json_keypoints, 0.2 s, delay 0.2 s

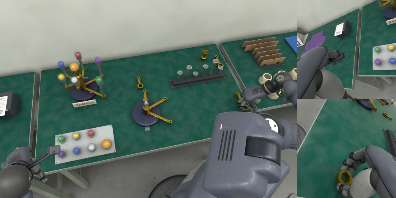R 172 -514 35, -8 7 -99, 68 74 0, 23, tips 15 27 124, 24 64 125, 5 65 126, -10 40 59, -21 40 53. L 473 382 312, 0 0 -100, -100 0 0, 96, tips 15 12 123, 21 -106 124, 4 -106 125, -13 -107 122, -28 -104 102. Base. Camera 98 242 1008, 39 -36 -85, -67 -74 1
{"right": {"points": [181.6, -522.2, 154.8, 157.8, -529.4, 35.5, 186.8, -497.9, 35.5], "thumb": [15.5, 26.5, 123.9], "index": [24.2, 63.9, 124.7], "middle": [4.9, 64.6, 125.5], "ring": [-9.8, 40.3, 58.9], "little": [-21.2, 39.6, 53.0]}, "left": {"points": [472.5, 381.7, 431.7, 414.5, 381.7, 311.7, 530.5, 381.7, 311.6], "thumb": [15.1, 12.0, 123.1], "index": [21.1, -105.7, 124.2], "middle": [4.0, -106.2, 125.3], "ring": [-12.5, -106.9, 121.5], "little": [-28.1, -104.4, 102.2]}, "base": [0.0, 0.0, 0.000]}

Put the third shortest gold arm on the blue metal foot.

{"right": {"points": [241.5, -449.7, 196.5, 223.6, -453.8, 77.1, 239.7, -431.0, 77.1], "thumb": [17.6, 56.2, 113.0], "index": [21.8, 50.2, 120.1], "middle": [5.0, 47.7, 118.3], "ring": [-9.8, 41.7, 56.1], "little": [-21.2, 40.5, 51.4]}, "left": {"points": [472.8, 382.2, 431.4, 414.8, 382.2, 311.4, 530.8, 382.2, 311.3]}, "base": [-0.2, 0.0, 0.001]}
